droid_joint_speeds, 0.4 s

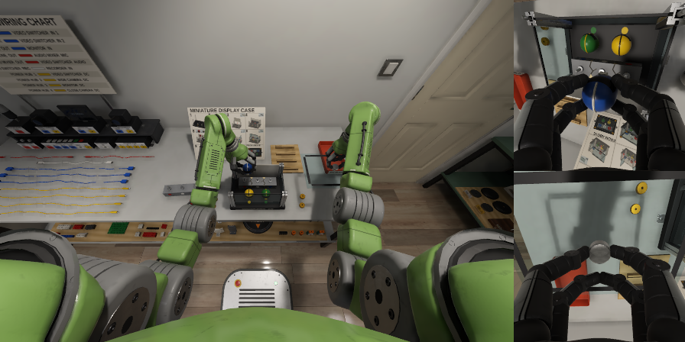R joints 17 12 63 35 56 -143 -51, 568 -346 222, 0 1 -100, 0 100 1, 20, tips 18 -17 145, 18 19 146, -18 5 141, -18 -4 141. L joints -8 8 48 61 144 145 50, 552 41 209, 1 -35 -94, 0 94 -35, 26, tips 19 22 146, 18 -21 146, -18 -21 146, -18 23 146. Torso joints 788. Base. Head 0 55. Camera 108 -1 824, 57 0 -82, 0 -100 0

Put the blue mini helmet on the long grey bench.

[0.00, 0.00, 0.00, 0.00, 0.00, 0.00, 0.00, 0.96, 0.000, 0.000, 0.000, 0.000, 0.000, 0.000, 0.000, 0.000, 0.000, 0.000, 0.000, 0.000, 0.62, -0.40, 0.51, -0.17, -0.31, 0.40, -0.93, 0.91, 0.000, 0.000, 0.000, 0.000, 0.000, 0.000, 0.000, 0.000, 0.000, 0.000, 0.000, 0.000, 0.000, 0.000, 0.000, 0.000, 0.00, 0.00]
